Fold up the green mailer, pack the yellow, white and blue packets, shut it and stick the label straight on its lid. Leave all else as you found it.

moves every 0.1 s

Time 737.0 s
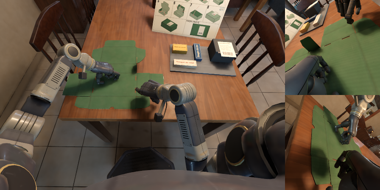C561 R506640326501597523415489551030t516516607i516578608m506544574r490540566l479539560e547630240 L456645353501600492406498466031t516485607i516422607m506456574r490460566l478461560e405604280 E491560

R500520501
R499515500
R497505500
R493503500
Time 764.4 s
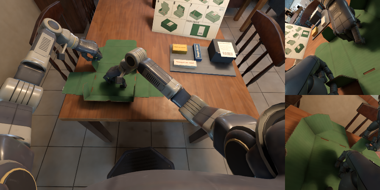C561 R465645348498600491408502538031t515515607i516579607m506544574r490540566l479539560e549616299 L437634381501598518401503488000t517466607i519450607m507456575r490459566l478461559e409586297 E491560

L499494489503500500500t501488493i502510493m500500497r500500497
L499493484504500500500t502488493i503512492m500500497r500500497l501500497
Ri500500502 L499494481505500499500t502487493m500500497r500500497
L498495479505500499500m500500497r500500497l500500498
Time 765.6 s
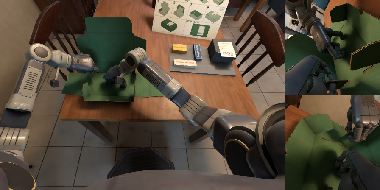C561 R465645348498600491408501538031t515516607i516579607m506544574r490540566l479539560e549616299 L436633360502592539401507489000t516465606i519451608m507455564r490458557l478459551e397606268 E491560

L499510491502500500500m500499499r500499499
L499504496
hold
hold
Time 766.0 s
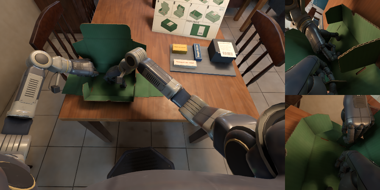C561 R465645348498600491408502538031t515515607i516579607m506544574r490540566l479539560e549616299 L436636357503591541401507490000t516465606i519451608m507454563r490457556l478459551e398609264 E491560

R500500500500500500500
hold
Rt501500500
Ri500501500
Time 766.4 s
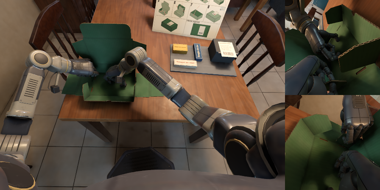C561 R465645347498600491408501538030t514515608i516578609m506544574r490540566l479539560e549616298 L436636357503591541401507490000t517465606i519451608m507454563r490457556l478459551e398608263 E491560

Rt503500499
R500499499500500500500i500500499
hold
Ri500500499
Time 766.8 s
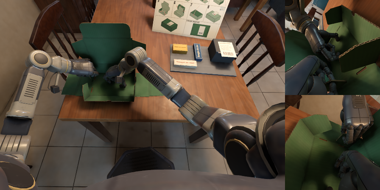C561 R465645347498600491408501538030t516515607i516578608m506544574r490540566l479539560e549616298 L436636357503591541401507490000t517465606i519451608m507454563r490457556l478459551e398608263 E491560

hold
Rt499497504i499504505 Lt503486493i503513490
Rt499493511i499508512 L500504499t503485492i503514489
Rt499492511 L501507498l500499500
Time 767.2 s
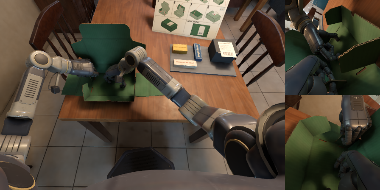C561 R465643347497600492408500538033t515513614i515580615m506544574r490540566l479539560e549616299 L436636356503591541401507490000t517464606i520451607m507454563r490457556l478459551e398609263 E491560

Rt499493508i500508508 L501509498
R502506499t497492504i500509504 L500509498t503485492
R504498498498500497500t499491502i500508503 L499507500
R507486496498500498500t498490501i499508502 L499507500
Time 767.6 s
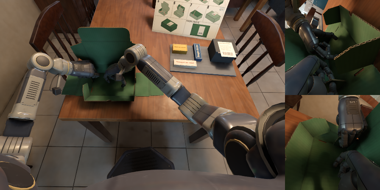C561 R466641347499600490408503538044t514507620i515589622m506544574r490540566l479539560e549615300 L436637356503591542401508490000t517464606i520451607m507454563r490457556l478458551e399610263 E491560

R509477495497503505500t501497499
R512475494495507511500t501501499i500498498
R514477493494509514500i500496498
R514478493494509514500
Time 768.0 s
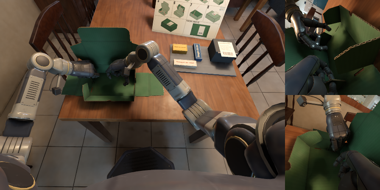C561 R470630344481597485413490548044t515507619i515587620m506544574r490540566l479539560e553618295 L436637356503591541401507490000t517464606i520451607m507454563r490457556l478458551e399610262 E491560

R513479492494509514500
R513480492493509514500
R513485492493509515500
R512491491494509514500
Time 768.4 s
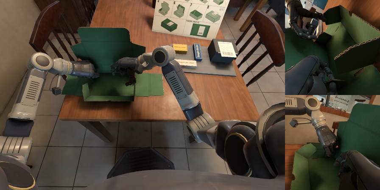C561 R475622340457588480424477561044t515507619i515587620m506544574r490540566l479539560e555624285 L436637356503591541401507490000t517464606i520451607m507454563r490457556l478458551e399610263 E491560

R512495490494509514500
R512495490494509514500
R512495490494509514500
R511495490493509514500
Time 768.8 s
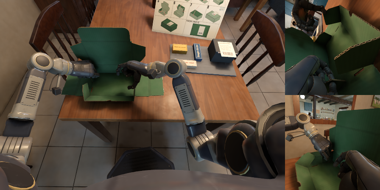C561 R480619336436575481440468574043t515507619i515587620m506544574r490540566l479539560e555630269 L436637356503591541401507490000t517464606i520451607m507454563r490457556l478458551e399610263 E491560

R511496490493509515500
R511496489494509515500
R511495489494509514500
R511495489494509514500
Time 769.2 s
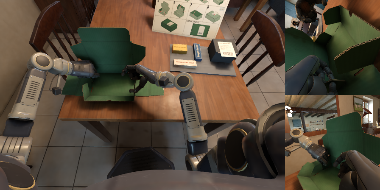C561 R484616332419557485459464584043t515507619i515587620m506544574r490540566l479539560e551632252 L436637356503591541401507490000t517464606i520451607m507454563r490457556l478458551e399610263 E491560

R511496489494509514500
R511496490494509514500
R509499491494509514500
R507503492494509514500
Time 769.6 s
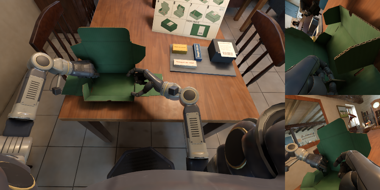C561 R487615328408539492477465591043t515507619i515587620m506544574r490540566l479539560e545629236 L436637356503591541401507490000t517464606i520451607m507454563r490457556l478458551e399610263 E491560

R504509495494509514500
R501514498493509515500
R500516498494509515500e485490478
R500516498494509514500
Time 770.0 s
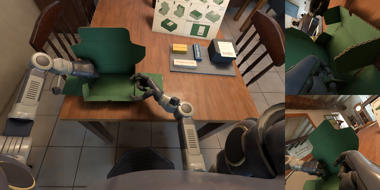C561 R488620327401514505500472596044t515507619i515587620m506544574r490540566l479539560e539625224 L436637356503591541401507490000t517464606i520451607m507454563r490457556l478458551e399610263 E491560

R500510499496506509500 Lt504485493
hold
hold
hold
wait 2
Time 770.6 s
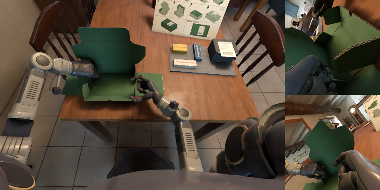C561 R488621327401509508505474597044t515507619i515587620m506544574r490540566l479539560e537623221 L436637356503591541401507490000t517464606i520451607m507454563r490457556l478458551e399610263 E491560

R500500498
hold
hold
hold
R501504507500499500500
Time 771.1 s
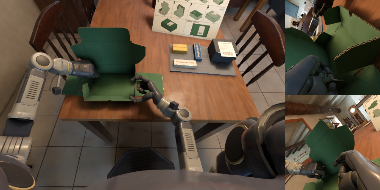C561 R488621327401509508505474597044t515507619i515587620m506544574r490540566l479539560e537623221 L436637356503591541401507490000t517464606i520451607m507454563r490457556l478458551e399610263 E491560

R502508515500498500500
R502507519498498500500
R501504519496498500500
R501501518494499500500
